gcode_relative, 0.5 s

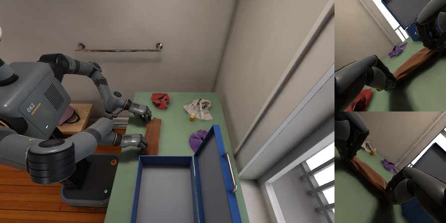R 497 -26 47, 36 3 -93, 92 11 37, 0, tips 17 45 120, 24 56 124, 6 55 124, -13 51 121. L 501 140 52, 37 -4 -93, -92 12 -37, 0, tips 15 -37 125, 24 -49 124, 6 -49 126, -13 -48 121. Base. Camera 666 -450 825, -5 65 -76, 100 5 -2

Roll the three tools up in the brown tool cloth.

T1 G91 G1 X-5.6 Y0.2 Z-6.4 A-0.4 B3.0 C0.2 S0.0
T2 G91 G1 X-6.7 Y0.4 Z-7.5 A0.8 B2.7 C0.0 S0.0
